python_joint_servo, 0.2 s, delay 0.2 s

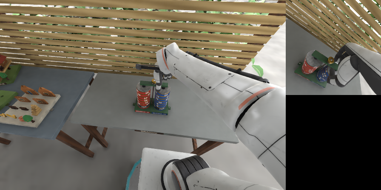R joints -21 -20 127 -32 46 21, 492 137 265, 0 1 -100, 100 -1 0, 19, tips 24 38 154, 24 95 157, 9 62 99, -14 58 88, -30 56 80. Torso joints 475. Base. Camera 17 166 736, 63 8 -77, 12 -99 0
arm.servo_j([-0.366, -0.352, 2.224, -0.554, 0.795, 0.374])
arm.gripper.move(0.019)
arm.move_thumb(0.024, 0.038, 0.154)
arm.move_index(0.024, 0.095, 0.157)
arm.move_middle(0.009, 0.062, 0.099)
arm.move_ring(-0.014, 0.058, 0.088)
arm.move_little(-0.030, 0.056, 0.080)
torso.move(0.475)
base.move(0.000, 0.000, 0.000)

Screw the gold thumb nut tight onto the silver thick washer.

arm.servo_j([-0.373, -0.385, 2.250, -0.560, 0.802, 0.376])
arm.gripper.move(0.017)
arm.move_thumb(0.024, 0.037, 0.154)
arm.move_index(0.025, 0.091, 0.155)
